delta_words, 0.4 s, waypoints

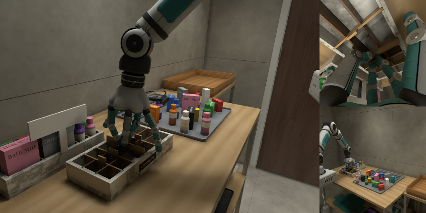R -81 282 538, -12 99 -7, -51 -12 -85, 0, tips 0 -7 145, 89 -29 145, 5 7 146, -6 7 147, -100 -33 140. Base. Camera 354, 1 32 95, 100 -5 0

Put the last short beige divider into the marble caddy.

R down 1 near 1 tipright 1 open 11t501519487i500500501m484480481r511482486l500500500
